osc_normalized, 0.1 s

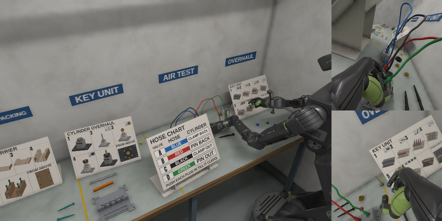R 516 -37 205, 65 57 -50, 65 -76 -2, 12, tips 17 28 107, 17 66 108, 6 44 74, -10 40 66, -21 39 60. L 652 280 81, 86 27 -43, 27 -96 -6, 0, tips 19 -34 108, 19 -57 106, 6 -30 89, -10 -43 55, -22 -42 51. Base. Camera -249 1278 1055, 69 -50 -52, -61 -79 -5

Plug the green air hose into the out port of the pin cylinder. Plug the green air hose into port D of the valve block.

[0.000, 0.000, 0.000, 0.000, 0.000, 0.000, 0.75, 0.000, 0.000, 0.000, 0.000, 0.000, 0.000, 0.000, 0.000, 0.000, 0.000, 0.000, 0.000, 0.000, 0.000, 0.000, 0.005, 0.007, -0.009, 0.001, 0.005, 0.006, 1.00, 0.000, 0.000, 0.000, 0.000, 0.000, 0.000, 0.000, 0.000, 0.000, 0.000, 0.000, 0.000, 0.000, 0.000, 0.000, 0.000, 0.000, 0.000]
